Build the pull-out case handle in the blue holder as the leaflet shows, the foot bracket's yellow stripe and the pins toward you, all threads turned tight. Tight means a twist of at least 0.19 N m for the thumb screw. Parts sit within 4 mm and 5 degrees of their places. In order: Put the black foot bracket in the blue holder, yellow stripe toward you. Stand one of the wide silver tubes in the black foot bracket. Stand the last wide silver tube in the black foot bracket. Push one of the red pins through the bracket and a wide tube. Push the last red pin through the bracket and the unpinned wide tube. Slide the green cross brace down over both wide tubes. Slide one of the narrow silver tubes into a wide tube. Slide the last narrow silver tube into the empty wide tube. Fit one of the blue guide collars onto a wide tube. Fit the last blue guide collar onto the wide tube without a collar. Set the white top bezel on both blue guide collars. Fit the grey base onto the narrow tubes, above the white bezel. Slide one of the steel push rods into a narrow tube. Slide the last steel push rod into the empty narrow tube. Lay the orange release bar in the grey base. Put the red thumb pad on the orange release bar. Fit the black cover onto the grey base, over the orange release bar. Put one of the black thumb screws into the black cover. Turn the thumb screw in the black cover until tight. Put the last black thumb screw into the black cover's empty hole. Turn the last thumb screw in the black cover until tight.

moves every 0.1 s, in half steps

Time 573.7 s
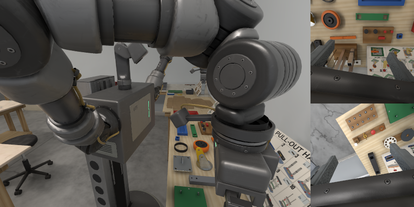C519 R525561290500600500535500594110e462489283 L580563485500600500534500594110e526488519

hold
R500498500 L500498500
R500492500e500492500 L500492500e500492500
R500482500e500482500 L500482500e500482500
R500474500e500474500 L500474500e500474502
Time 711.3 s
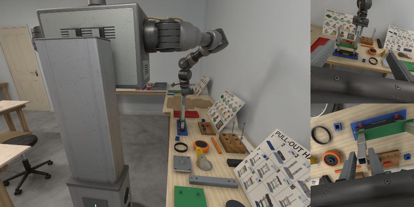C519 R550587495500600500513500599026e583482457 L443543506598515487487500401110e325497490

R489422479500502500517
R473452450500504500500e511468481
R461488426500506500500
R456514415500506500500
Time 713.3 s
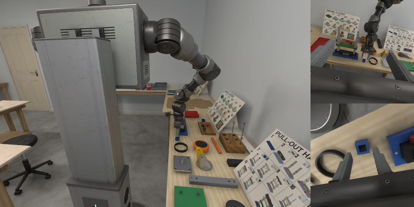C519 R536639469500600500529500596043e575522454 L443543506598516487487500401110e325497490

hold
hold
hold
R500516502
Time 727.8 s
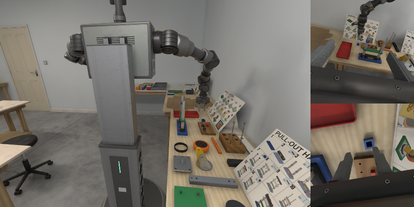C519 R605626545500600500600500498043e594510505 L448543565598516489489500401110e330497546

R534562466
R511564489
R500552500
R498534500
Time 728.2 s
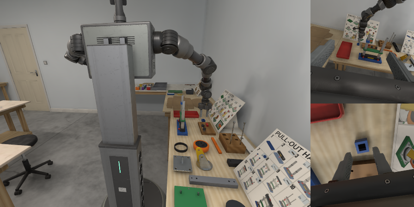C519 R608638542500600500600500498043e591519505 L448543565598516489489500401110e330497546

R498516500
hold
hold
hold
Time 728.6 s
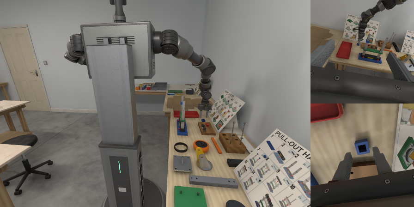C519 R608639542500600500600500498043e589521505 L448543565598516489489500401110e330497546

hold
hold
hold
R502500502
R502500502
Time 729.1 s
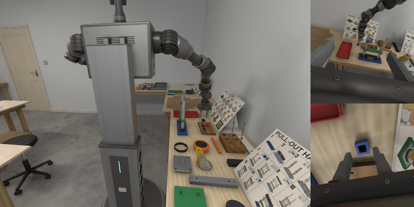C519 R608639542500600501600500498043e589521505 L448543565598515489489500401110e330497546

hold
hold
R498516500500502500500
R498532502
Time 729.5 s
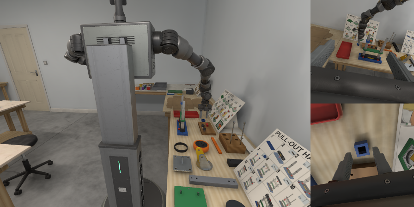C519 R608641543500600500600500497043e588523506 L448543565598516489489500401110e330497546

R498536502498502500500
R500532500
R500524500
R500516500502500500500
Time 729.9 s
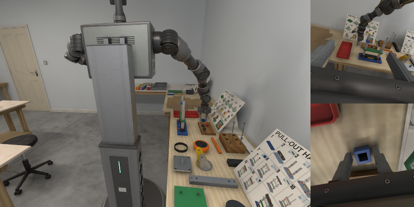C519 R608647543500600500600500496043e581531508 L448543565598516489489500401110e330497546

R500508498
hold
hold
R500500502500500500460
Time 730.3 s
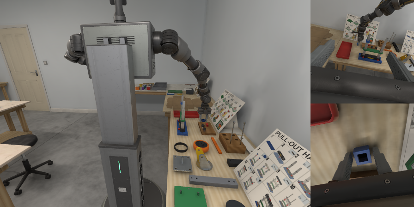C519 R608648543500600500600500496043e581532508 L448543565598516489489500401110e330497546

R500500502500500500460
R500500500500500500460
R500500498500500500471
hold
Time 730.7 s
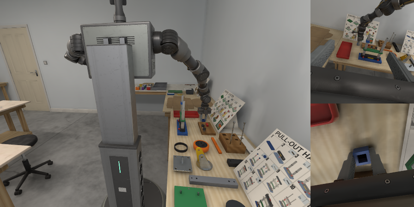C519 R608648543500600500600500496029e580532508 L448543565598515489489500401110e330497546

hold
hold
R502476500
R500450500
R500424500500494500500
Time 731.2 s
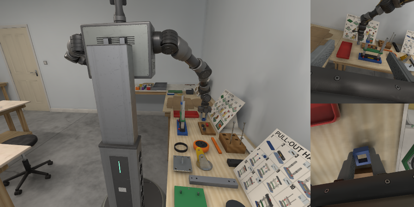C519 R608643543500600500600500496029e586526507 L448543565598515489489500401110e330497546

R496412498500486500500
R488402497498470500500
R474400496498456502500
R457402493498448502500
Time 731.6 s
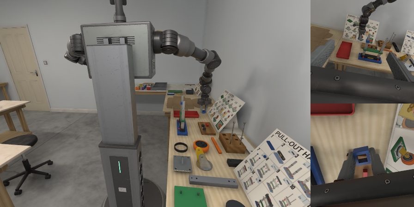C519 R605623543500600501599499517029e597507501 L448543565598515489489500401110e330497546

R445410490498448500500e528424476
R435416488498448500500e522438474
R429420487498448502500e518458475
R427422487498446502500e513464481
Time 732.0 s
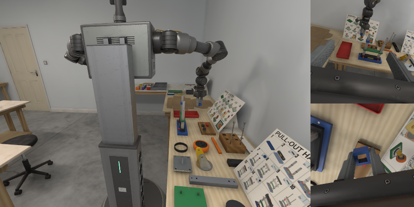C519 R592605540500600501585499552029e603495495 L448543565598515489489500401110e330497546

R427422489498446500500e507458491
R427422491498446500500
R427422489498446500500
R427422489498448500500
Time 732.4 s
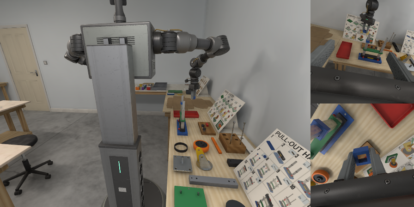C519 R577589538500600501559499581029e604486494 L448543565598515489489500401110e330497546

R425422489498448500500
R427424489498448500500
R429426489498448502500e486452527
R435448488498460502500
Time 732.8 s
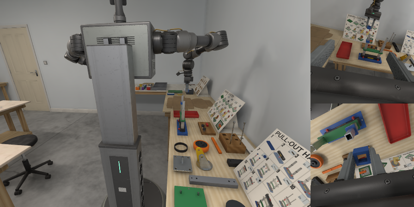C519 R562572535500600501524499597029e602478497 L448543565598515489489500401110e330497546

R447476491498476500500
R468504494
R488518499
R498516500
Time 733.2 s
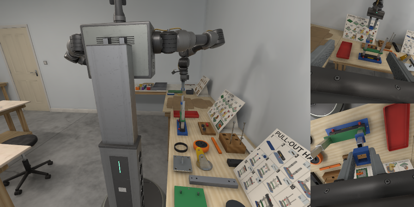C519 R554571534500600500514500599029e599477503 L448543565598515489489500401110e330497546

hold
hold
hold
hold
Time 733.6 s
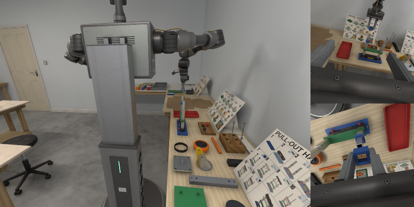C519 R554572534500600500514500599029e599477503 L448543565598516489489500401110e330497546

hold
B496500500
B485500500
B470500500
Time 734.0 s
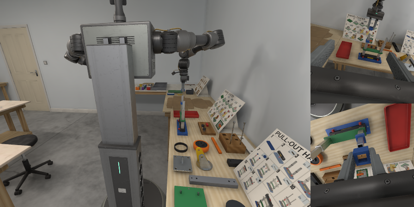C519 R554572533500600499514501599029e599477500 L448543564598516489489500401110e330497544

B457500500
B447500500
B444500500
B447500499
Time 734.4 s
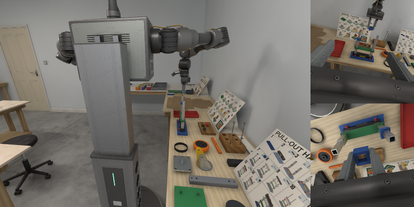C519 R551571510500600500514500599029e597477480 L445542541598515489489501401110e328497523

B453500499
B465500500
B480500500
hold
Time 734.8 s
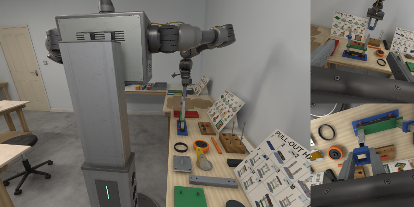C519 R550571494500600500514500599029e595477464 L444542525598516489489501401110e326497508

hold
hold
hold
hold
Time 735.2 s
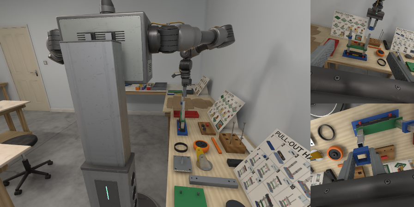C519 R550572496500600500514500599029e595477464 L444543527598516489489500401110e326497508

hold
hold
hold
hold
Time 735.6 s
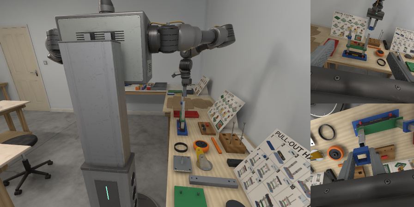C519 R550572495500600500514500599029e595477464 L444543526598516489489500401110e326497508

R500520502
R498538500500498500500
R498540498
R500530500
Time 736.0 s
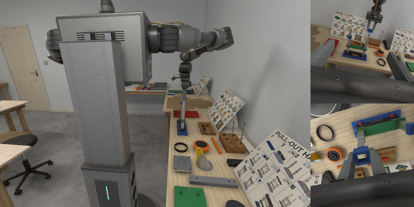C519 R550578495500600500513500599029e594481466 L444543526598516489489500401110e326497508

R500518500
hold
hold
hold
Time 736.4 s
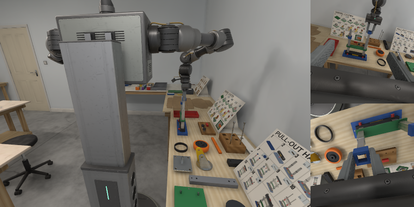C519 R550580495500600500513500599029e594482466 L444543526598516489489500401110e326497508

hold
hold
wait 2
R498500498
R496502496
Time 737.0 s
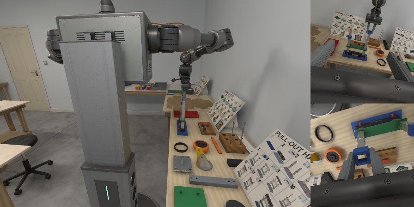C519 R550580495500600500513500599029e594482466 L444543526598516489489500401110e326497508

R496504496500500498500
R498508498
R500512500
R502512500
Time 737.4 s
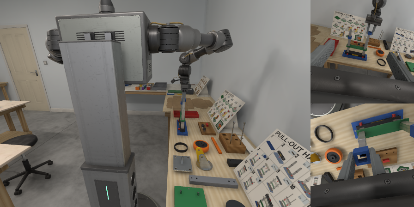C519 R549582495501600500513500599029e594483467 L444543526598515489489500401110e326497508

R500510500
R500510500
R500512500
R500512500
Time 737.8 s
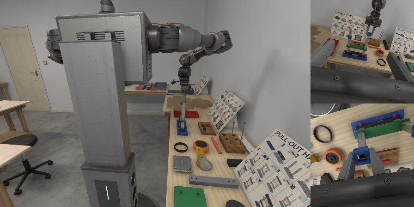C519 R549584495501600500513500599029e594485467 L444543526598516489489500401110e326497508

R500510500
R500510500
R500512500
R500512498
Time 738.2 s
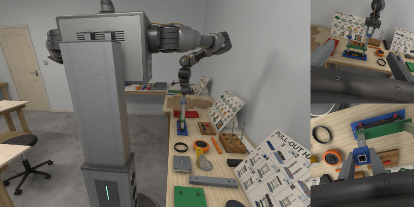C519 R549587495501600500513500599029e593486468 L444543526598516489489500401110e326497508

R500512498
R500510500
R498510500
R498512500
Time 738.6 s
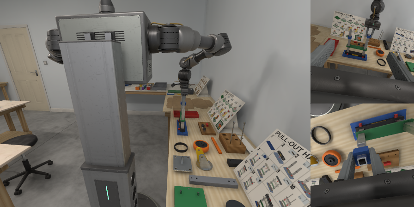C519 R549589495501600500513500599029e593488468 L444543526598516489489500401110e326497508

R500512498
R500510500
R500510500
R500512500
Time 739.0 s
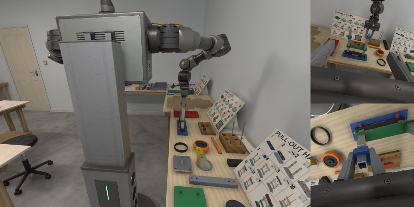C519 R549591495501600500513500599029e593489468 L444543526598516489489500401110e326497508

R500512498
R500510498
R500510500
R500512500
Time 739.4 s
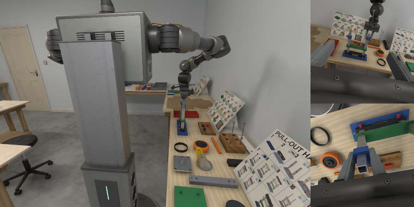C519 R549594495501600500513500599029e592491469 L444543526598516489489500401110e326497508

R500512500
R500512498
R500510500
R500510500
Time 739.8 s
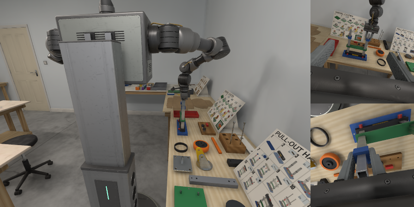C519 R549597495501600500513500599029e592493469 L444543526598516489489500401110e326497508

R500510500e498500504
R500512500
R500512500
R500512500
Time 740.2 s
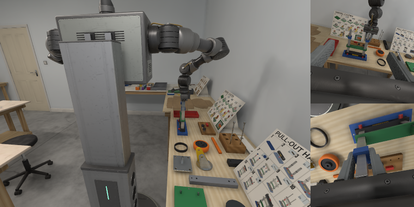C519 R549599495501600500513500599029e591493470 L444543526598516489489500401110e326497508

R500510500
R498506500
hold
R500502500
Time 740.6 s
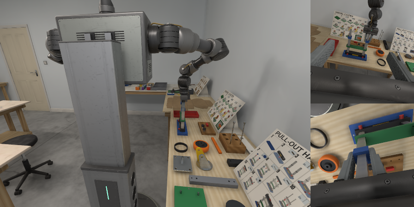C519 R549600495501600500513500599029e591494470 L444543526598515489489500401110e326497508

hold
R500502500500500500511
hold
hold
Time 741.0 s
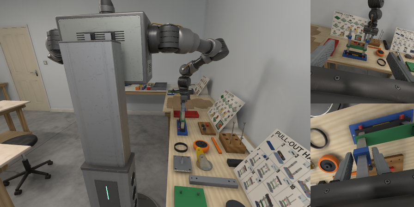C519 R549601495501600500513500599040e591494470 L444543526598516489489500401110e326497508

hold
R500498498
R500480498
R502458500
R510448495504516502500
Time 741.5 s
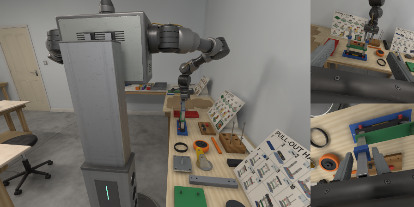C519 R549596495501600500513500599040e592492469 L444543526598515489489500401110e326497508

R523450488506536504514
R549476477509556507500
R572508467511568509500
R586524462511574509500
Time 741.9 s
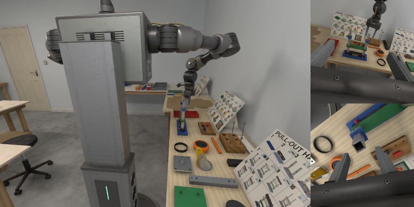C519 R558591491497600506548496587054e600490453 L443543526598515489489500401110e326497508

R590520462511576509500
R588514460511574509500
R588508460513574507500
R590504460513574507500
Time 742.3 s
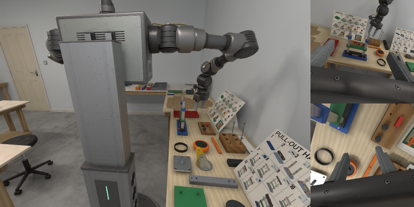C519 R578595482497599516588495548054e606490428 L444543526598516489489500401110e326497508

R590504460513574507500
R582502464511566507500
R572502469509558507500
R553500478506542506500
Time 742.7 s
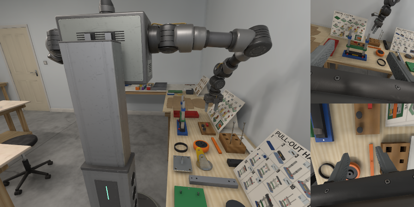C519 R595595475501597524600499501054e607488412 L444543526598516489489500401110e326497508

R535500484504530502500
R518500493502516500500
hold
hold
